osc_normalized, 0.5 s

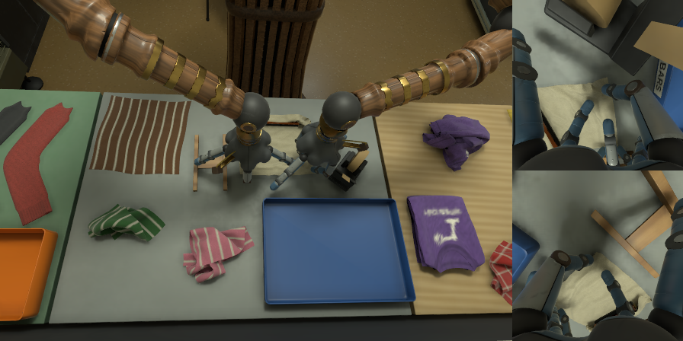R 563 -99 31, 1 1 -100, -100 0 -1, 28, tips 0 -24 179, 146 0 158, 0 24 179, -146 0 158. L 549 97 31, 0 0 -100, 80 60 0, 28, tips 0 24 179, 143 0 160, 0 -24 179, -145 0 158. Base. Camera 890 -125 800, -37 7 -93, 1 100 7

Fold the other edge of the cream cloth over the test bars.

[-0.021, -0.003, -0.064, 0.000, 0.000, 0.000, 0.71, 0.000, 0.000, 0.000, 0.000, 0.000, 0.000, 0.000, 0.000, 0.000, 0.000, 0.000, 0.000, 0.006, 0.005, -0.065, 0.000, 0.000, 0.000, 0.71, 0.000, 0.000, 0.000, 0.000, 0.000, 0.000, 0.000, 0.000, 0.000, 0.000, 0.000, 0.000, 0.000, 0.000, 0.000]
